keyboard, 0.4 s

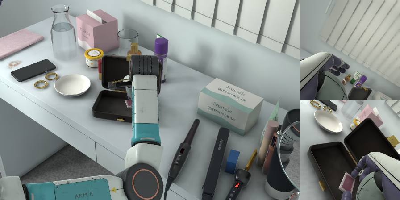R -30 757 955, 5 100 -2, -25 3 97, 13, tips 17 24 104, 18 72 105, 7 33 74, -8 29 67, -17 31 59. L -416 447 979, 93 31 -19, -21 3 -98, 93, tips 15 10 122, 21 -103 119, 4 -105 123, -13 -106 119, -28 -101 98. Camera 816, 2 61 79, 100 -3 0

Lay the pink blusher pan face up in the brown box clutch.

R> a16 f9 w27 q13 j3 x13 thumb 0 1 -1 index 0 -2 -1 middle 0 0 -1 ring 0 0 -1 little 0 0 -2 L> a1
